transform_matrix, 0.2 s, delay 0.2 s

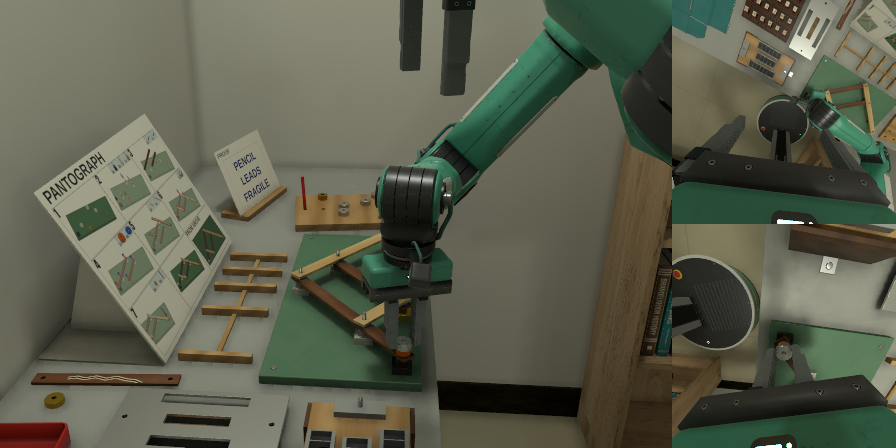R 465 -54 848, 1 -1 -100, 100 2 1, 23. L 493 75 1237, 0 0 -100, 0 -100 0, 110. Base. Camera 723 699 1361, -20 -90 -40, -98 21 0
right matrix: -0.018 1.000 0.007 0.465 1.000 0.018 -0.007 -0.054 -0.007 0.007 -1.000 0.848; gripper: 0.023
left matrix: 1.000 0.000 -0.002 0.493 0.000 -1.000 0.001 0.075 -0.002 -0.001 -1.000 1.237; gripper: 0.110
base: 0.000 0.000 0.000

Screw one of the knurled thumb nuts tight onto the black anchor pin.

right matrix: -0.002 1.000 0.005 0.465 1.000 0.002 -0.005 -0.054 -0.005 0.005 -1.000 0.848; gripper: 0.013
left matrix: 1.000 0.000 -0.002 0.493 0.000 -1.000 0.002 0.074 -0.002 -0.002 -1.000 1.237
